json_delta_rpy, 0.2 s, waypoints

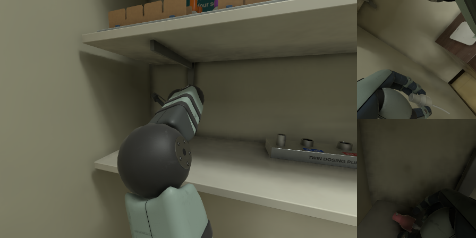R 331 -645 731, 60 -14 -79, -25 -97 -1, 22, tips 13 15 105, 13 64 105, 5 36 62, -8 34 55. L 296 -13 475, 1 0 -100, -9 100 0, 14, tips 12 -25 104, 20 -53 105, 5 -51 105, -8 -36 47. Base. Head -70 10. Camera 84 -89 891, 34 -93 -17, -94 -34 0

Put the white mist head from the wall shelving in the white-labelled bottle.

{"right": {"position": {"x": 0.3, "y": -0.3, "z": -0.1}, "rotation": {"roll": 0.1, "pitch": 0.1, "yaw": 0.0}, "grip": 0.18, "thumb": {"thumb_x": 0.0, "thumb_y": 6.0, "thumb_z": 0.0}, "index": {"index_x": 0.0, "index_y": -4.0, "index_z": 0.0}, "middle": {"middle_x": 0.2, "middle_y": 0.0, "middle_z": -0.9}, "ring": {"ring_x": 0.0, "ring_y": 0.2, "ring_z": 0.2}}, "left": {"position": {"x": 0.5, "y": -0.9, "z": -0.2}, "rotation": {"roll": -0.2, "pitch": 0.2, "yaw": 0.1}, "grip": 0.00, "thumb": {"thumb_x": 2.3, "thumb_y": -16.4, "thumb_z": -5.2}, "index": {"index_x": -1.5, "index_y": 10.8, "index_z": -3.8}, "middle": {"middle_x": -0.8, "middle_y": 8.4, "middle_z": -3.5}, "ring": {"ring_x": 0.0, "ring_y": 0.9, "ring_z": 0.8}}, "base": {"forward": 0.1, "left": -0.1, "turn_left": 0.0}, "head": {"pan": 0.1, "tilt": 0.1}}
